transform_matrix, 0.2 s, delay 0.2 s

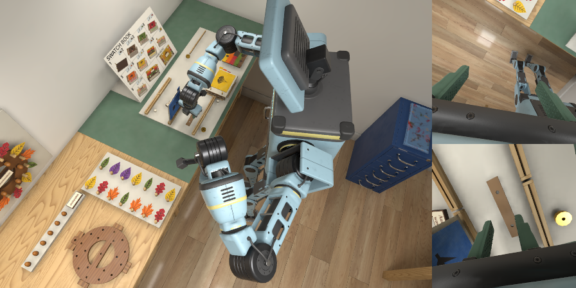R 447 -147 858, 3 -17 -98, -90 42 -10, 36. L 283 320 1229, 0 0 -100, 0 -100 0, 110. Base. Camera 260 647 2120, 2 -46 -89, -98 -16 6
right matrix: -0.436 -0.900 0.031 0.447 -0.889 0.424 -0.175 -0.147 0.144 -0.104 -0.984 0.858; gripper: 0.036
left matrix: 1.000 0.000 -0.004 0.283 0.000 -1.000 -0.002 0.320 -0.004 0.002 -1.000 1.229; gripper: 0.110
base: 0.000 0.000 0.000

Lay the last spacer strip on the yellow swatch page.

right matrix: -0.251 -0.966 -0.063 0.448 -0.934 0.259 -0.247 -0.143 0.255 -0.003 -0.967 0.862
left matrix: 1.000 0.000 -0.004 0.282 0.000 -1.000 -0.002 0.320 -0.004 0.002 -1.000 1.228
